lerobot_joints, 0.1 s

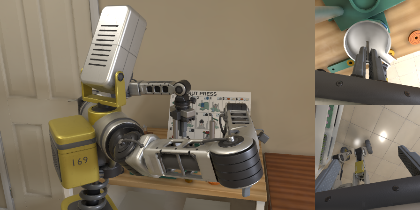R joints 132 69 -122 128 -74 88 -121, 330 -270 214, 0 0 -100, -7 -100 0, 110. L joints 88 50 -84 104 90 -95 -114, 442 215 168, 0 0 -100, 20 -98 0, 7. Torso joints 460. Base. Camera -223 -931 720, 41 86 -30, 90 -44 -3
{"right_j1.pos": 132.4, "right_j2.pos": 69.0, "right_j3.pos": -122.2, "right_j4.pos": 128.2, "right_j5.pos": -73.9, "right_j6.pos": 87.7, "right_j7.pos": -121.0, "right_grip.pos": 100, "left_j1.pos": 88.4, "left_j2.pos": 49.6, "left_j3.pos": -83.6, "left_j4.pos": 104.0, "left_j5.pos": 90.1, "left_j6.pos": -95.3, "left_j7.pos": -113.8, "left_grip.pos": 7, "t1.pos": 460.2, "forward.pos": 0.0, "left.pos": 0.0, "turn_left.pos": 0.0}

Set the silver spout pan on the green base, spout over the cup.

{"right_j1.pos": 132.4, "right_j2.pos": 69.1, "right_j3.pos": -122.2, "right_j4.pos": 128.2, "right_j5.pos": -73.9, "right_j6.pos": 87.7, "right_j7.pos": -121.0, "right_grip.pos": 100, "left_j1.pos": 89.5, "left_j2.pos": 46.3, "left_j3.pos": -83.9, "left_j4.pos": 90.1, "left_j5.pos": 89.2, "left_j6.pos": -95.4, "left_j7.pos": -139.9, "left_grip.pos": 0, "t1.pos": 460.6, "forward.pos": 0.0, "left.pos": 0.1, "turn_left.pos": 0.0}
